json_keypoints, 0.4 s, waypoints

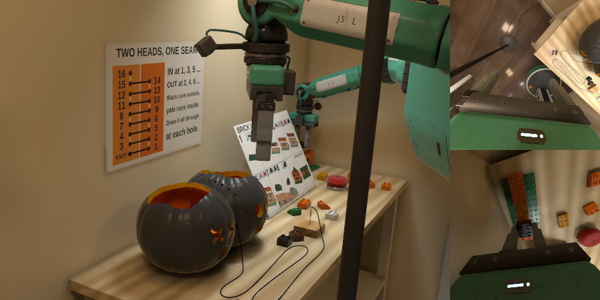R 287 -890 877, 1 0 -100, -82 57 0, 30. L 567 417 1164, 0 0 -100, 0 -100 0, 110. Base. Camera 636 1220 1345, -2 -97 -24, -100 1 5
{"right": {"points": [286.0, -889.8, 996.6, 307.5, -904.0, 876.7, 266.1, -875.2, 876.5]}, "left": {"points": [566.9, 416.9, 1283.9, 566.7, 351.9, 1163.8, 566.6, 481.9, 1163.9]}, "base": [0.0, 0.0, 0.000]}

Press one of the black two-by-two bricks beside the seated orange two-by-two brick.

{"right": {"points": [288.8, -891.2, 994.5, 306.6, -903.2, 874.6, 272.9, -879.9, 874.3]}, "left": {"points": [566.6, 417.3, 1284.0, 566.4, 352.1, 1164.1, 566.3, 482.1, 1163.9]}, "base": [0.0, 0.1, 0.000]}
